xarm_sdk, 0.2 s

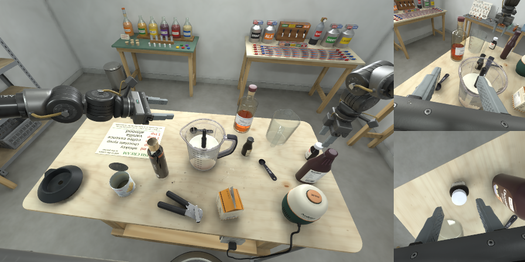R 617 -482 141, -1 -1 -100, -97 23 1, 58. L 578 154 287, 46 -79 -40, -88 -46 -10, 65. Base. Head 5 49. Camera 128 7 692, 66 6 -75, 9 -100 0
right.set_servo_cartesian([617.1, -482.1, 140.8, 179.6, -0.6, -103.1])
right.set_gripper_position(451)
left.set_servo_cartesian([578.3, 153.5, 287.3, -165.6, -65.7, -75.9])
left.set_gripper_position(500)
base.move(0.0, 0.0, 0.0)
head.move(4.9, 48.6)

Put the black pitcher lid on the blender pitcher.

right.set_servo_cartesian([617.2, -482.4, 140.4, 179.6, -0.5, -103.2])
left.set_servo_cartesian([560.4, 213.0, 272.1, -173.6, -55.7, -66.3])
